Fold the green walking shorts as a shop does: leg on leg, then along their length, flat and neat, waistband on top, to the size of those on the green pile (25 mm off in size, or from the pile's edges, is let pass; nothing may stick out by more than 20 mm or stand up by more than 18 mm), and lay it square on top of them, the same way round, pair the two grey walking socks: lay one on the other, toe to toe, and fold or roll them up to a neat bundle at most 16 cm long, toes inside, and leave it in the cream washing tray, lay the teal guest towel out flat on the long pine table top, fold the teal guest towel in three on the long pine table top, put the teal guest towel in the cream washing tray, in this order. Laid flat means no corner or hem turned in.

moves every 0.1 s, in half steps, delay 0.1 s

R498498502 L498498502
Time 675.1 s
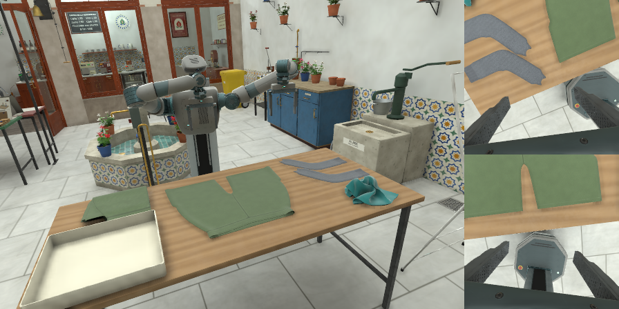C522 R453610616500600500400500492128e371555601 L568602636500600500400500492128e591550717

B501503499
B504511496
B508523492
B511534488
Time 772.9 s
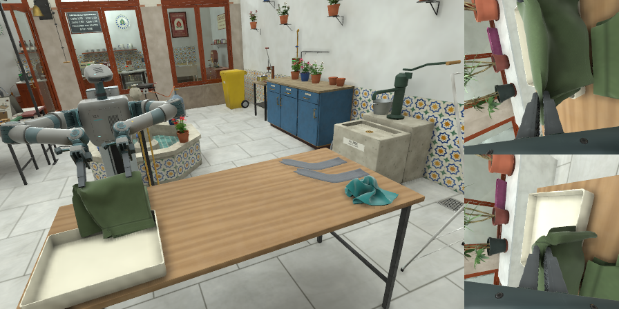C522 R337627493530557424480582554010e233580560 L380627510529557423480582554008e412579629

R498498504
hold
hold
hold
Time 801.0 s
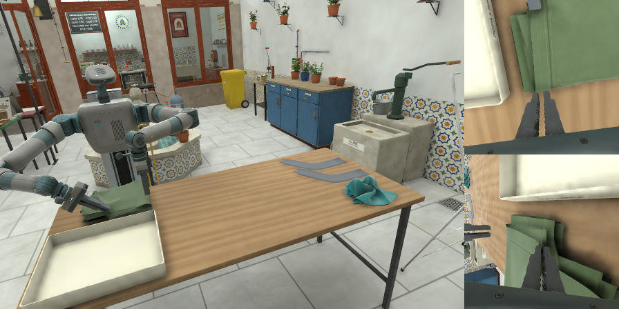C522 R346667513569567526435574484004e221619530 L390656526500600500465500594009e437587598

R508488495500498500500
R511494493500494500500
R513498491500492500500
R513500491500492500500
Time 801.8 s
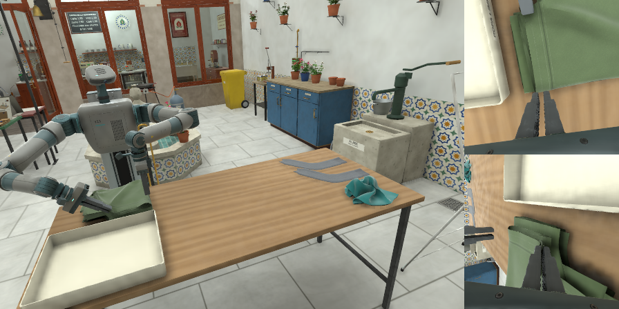C522 R350666510568567531436574480004e228619528 L390656526500600500465500594009e437587598

R515500491498492500500
R513500491498492500500
hold
hold
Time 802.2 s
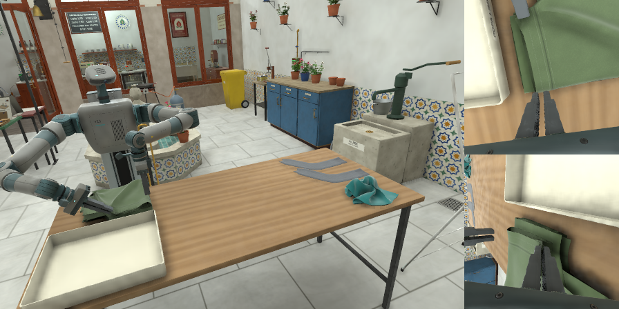C522 R351666508566567534437574478004e232620528 L390656526500600500465500594009e437587598

hold
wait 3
R500498500
R500498498
hold
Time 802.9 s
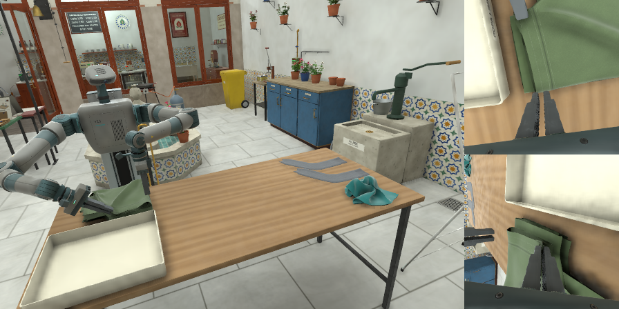C522 R352666508566567534437574477004e234620527 L390656526500600500465500594009e437587598

hold
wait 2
R500502502
R500504502500498500514
R502502502
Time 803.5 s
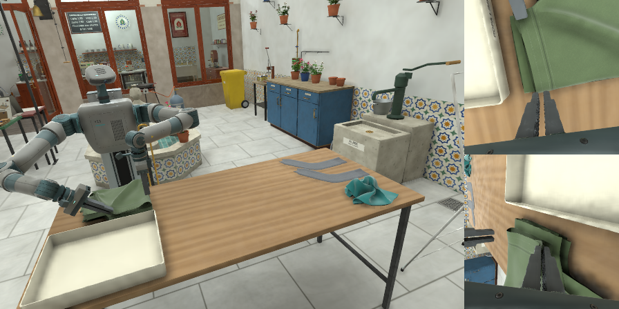C522 R352666508566567534437574477004e234620527 L390656526500600500465500594009e437587598

R500494502
R492486497
R481478492
R473474488
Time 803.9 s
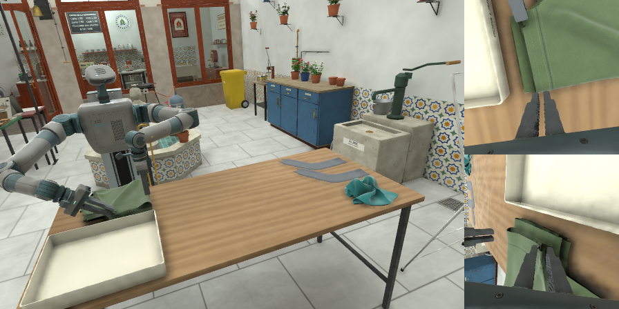C522 R352666507566567535437574476018e234620527 L390656526500600500465500594009e437587598

R469470487
R467470485
R469470487500502502538 L500498502500500500540
R479474492503510510500 L500498502500500500540
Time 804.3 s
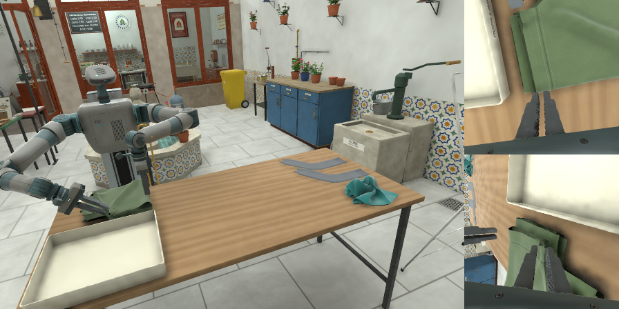C522 R348663505566567535437574476018e231618527 L390656526500600500465500594009e437587598

R488480497504520518500 L500498502500500500540
R496484502506528525500 L500498502500500500514
R500486504506532529500
R499486506507532529500e509450491
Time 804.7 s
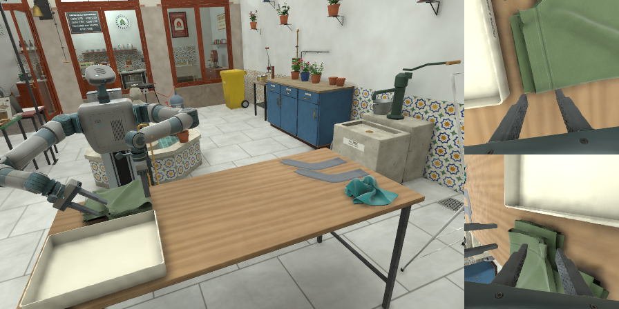C522 R345659504563571531430569483056e229613527 L390656526500600500465500594056e437587598

R499486506507534529500e515446489
R499486506507534529500 L500498500
R499486506507532531500
R499486506507532531500
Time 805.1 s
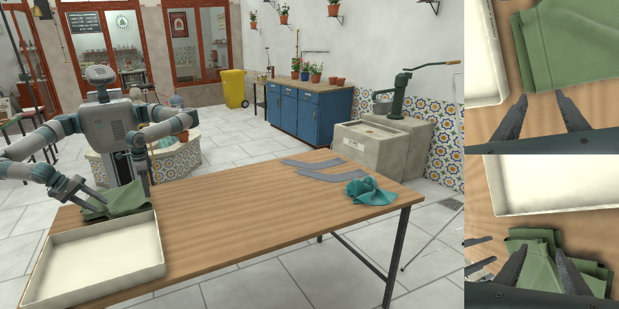C522 R345657504557578524420559498056e230605525 L390656526500600500465500594056e437587597

R499484506507532531500
R497484508507532529500
R497484508506532529500
R501490506506534527500 L500498502500498500500
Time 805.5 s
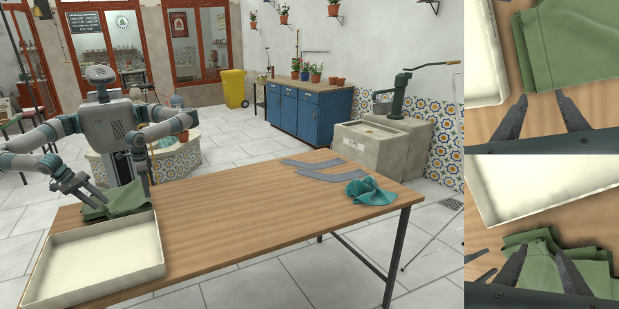C522 R345655505547586518412545515056e234597524 L390656526500600500465500594056e436587597

R505496507504538526500 L500498502502498500500
R510500505504540524500
R509502507504540524500 L498498500504498500500
R510502505504540524500
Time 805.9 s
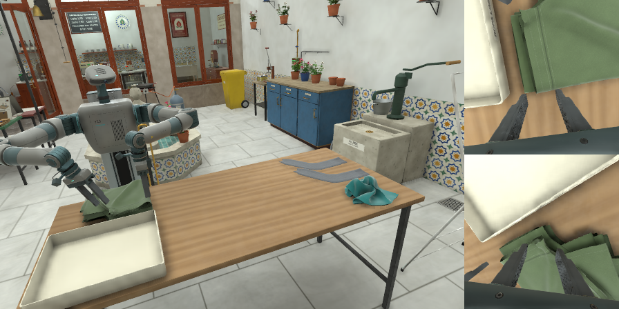C522 R345654506536593512412529536056e240591523 L390656526499600501464499593056e436587597

R509504507504538524500 L498498502504498502500
R509502507504538522500 L498498502504498502500
R509502507504540522500e554470503
R509502507504540522500e560472503 L498498500504498500500
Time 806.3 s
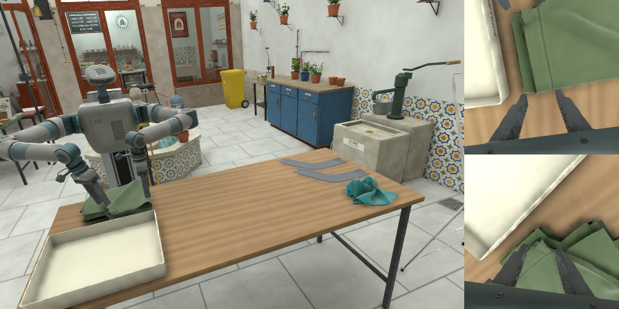C522 R347655506525596508418517555056e248586523 L390656526499600503463497593056e435587596

R507500507504540524500 L498498502504496500500
R507502509504540524500 L498498502
R507502509504540524500 L498498502502496502500
R507502509504540522500 L498498502502498502500
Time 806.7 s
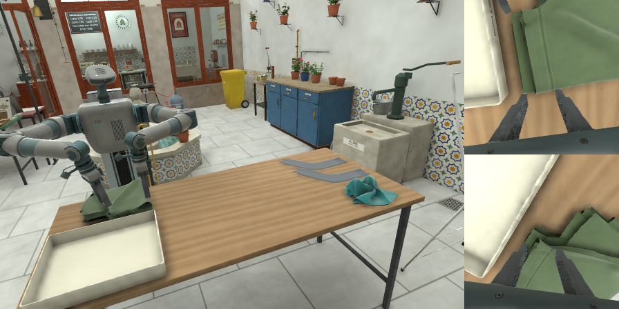C522 R349656507514599506431505572056e256581524 L389656526498600505461495592056e434587595

R509502509504538522500 L498498502504498502500
R509500509504538522500
R507500509502536522500 L498498500504498500500
R505498507501528516500
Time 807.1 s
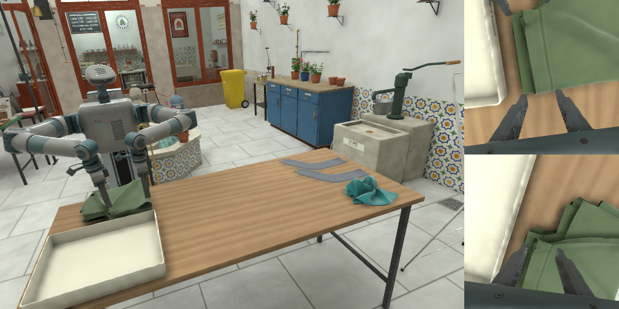C522 R350656508503600507448496585056e266579525 L389656526497600507460492592056e434587595

R501498506501516510500
hold
hold
hold
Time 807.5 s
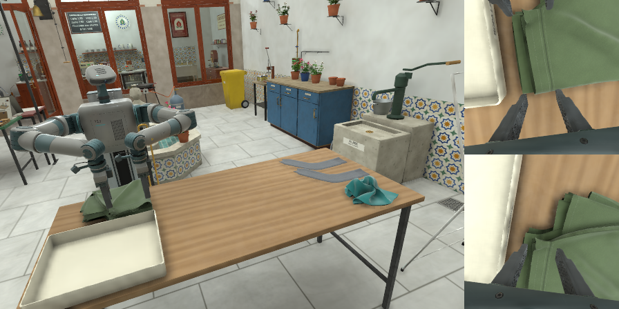C522 R351656509496600508459491591056e271579526 L389656525497600508460491591056e433588594

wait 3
L496496502
L494496501
hold
hold
